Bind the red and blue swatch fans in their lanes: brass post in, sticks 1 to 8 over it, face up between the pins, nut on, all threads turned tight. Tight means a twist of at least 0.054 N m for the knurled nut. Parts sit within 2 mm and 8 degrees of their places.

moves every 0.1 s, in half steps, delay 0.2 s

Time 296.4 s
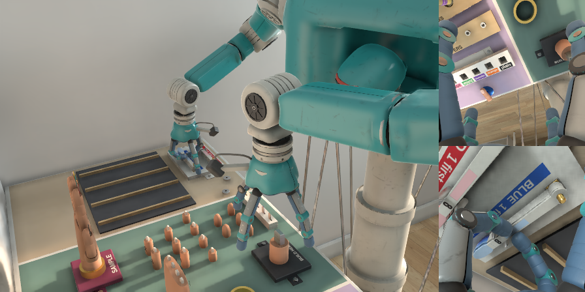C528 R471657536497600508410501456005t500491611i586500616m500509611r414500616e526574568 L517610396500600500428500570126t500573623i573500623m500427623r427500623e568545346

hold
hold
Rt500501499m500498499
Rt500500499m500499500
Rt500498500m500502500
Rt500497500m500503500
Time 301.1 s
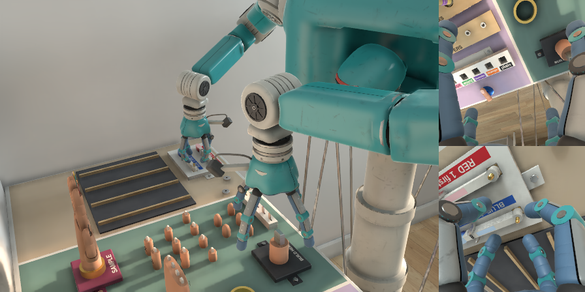C528 R479649524497600507428503431046t500466623i525500624m500525624r475500624e525568571 L517610396500600500428500570126t500573623i573500623m500427623r427500623e568545346

R520504473498480500500t500503499i491500498m500491498r508500498
R520506473498480498500t500503500i498500500m500498500r501500500
R520506473498480498500t500503499i497500499m500497499r503500499
R520504473500480498500t500504499i497500499m500497499r503500499
R520504473500478498500t500501500i501500500m500501500r499500500e493514493
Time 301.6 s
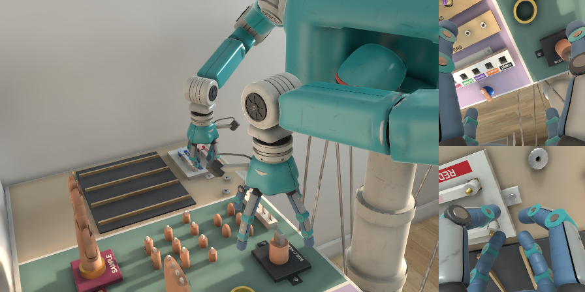C528 R484651517498600505443503418030t500476623i519500623m500519623r481500623e523569570 L517610396500600500428500570126t500573623i573500623m500427623r427500623e568545346

R520506473498478498500t500502500i497500499m500497499r503500499
R520508473498480500500t500501501i503500501m500503501r497500501
R519506475498480500500i503500501
R522506474498478498500
R522506474498478498500
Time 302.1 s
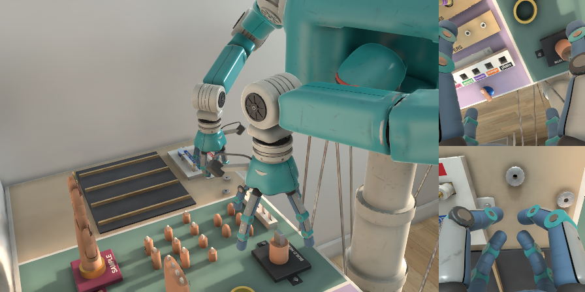C528 R489653510498600504460503408026t500479623i518500622m500518622r482500622e520572568 L517610396500600500428500570126t500573623i573500623m500427623r427500623e568545346

R520506473498480498500
R520506473498480498500
R519506475500480498500
R517506477500482500500
R516504479498484500500
